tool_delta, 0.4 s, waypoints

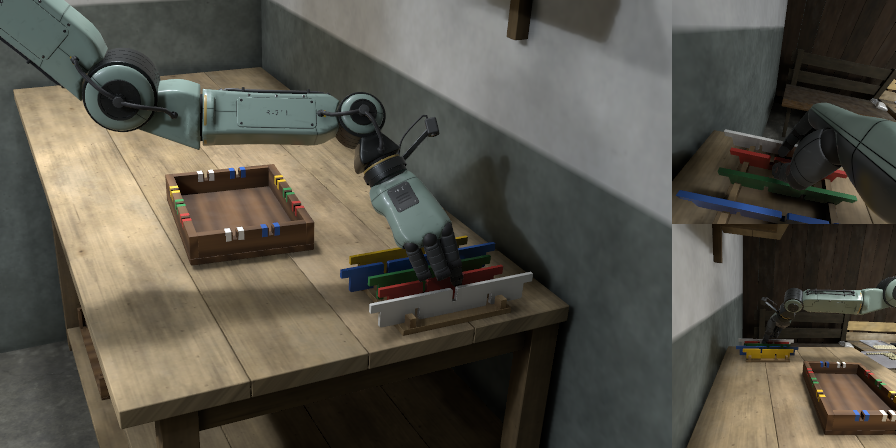R 184 606 1099, 41 91 8, 23 -1 -97, 4, tips 19 39 148, 22 72 150, 8 53 90, -14 48 80. Base. Camera 662, 1 44 90, 100 -3 0

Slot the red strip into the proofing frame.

R497500507500500500501t500500500i500500500m500500500r500500501 B500500500
